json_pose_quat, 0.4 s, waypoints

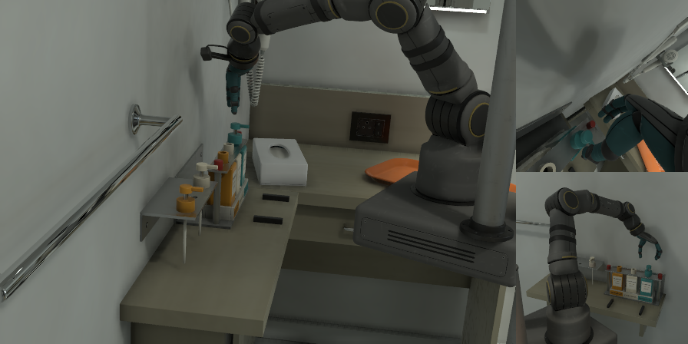R 532 69 210, 0 0 -100, 60 -80 0, 52, tips 11 7 105, 18 71 105, 3 72 106. Base. Camera -360 1397 571, 50 -81 -30, -84 -54 5
{"arm": {"position": [0.532, 0.069, 0.210], "rotation": [0.001, -0.948, -0.317, 0.000], "gripper": 0.052, "thumb": [0.011, 0.007, 0.105], "index": [0.018, 0.071, 0.105], "middle": [0.003, 0.072, 0.106]}, "base": [0.000, 0.000, 0.000]}

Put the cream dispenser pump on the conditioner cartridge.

{"arm": {"position": [0.508, 0.126, 0.247], "rotation": [0.000, -0.756, -0.654, 0.001], "thumb": [0.012, 0.007, 0.104], "index": [0.018, 0.072, 0.105]}}
